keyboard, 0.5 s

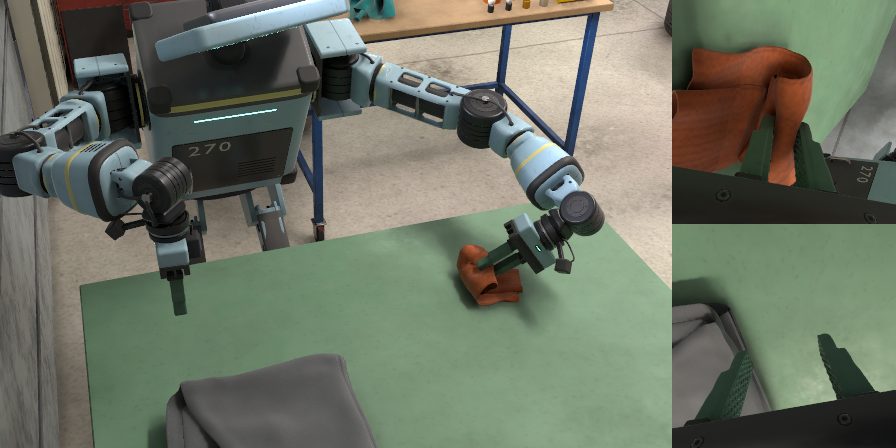R -264 927 1075, 2 100 -9, -24 9 97, 61. L 293 1046 1293, -81 58 -7, -57 -82 -3, 19. Base. Camera 1091, 0 59 81, 100 0 0

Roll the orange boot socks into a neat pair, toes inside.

L> d10 r7 w1 l2 z17
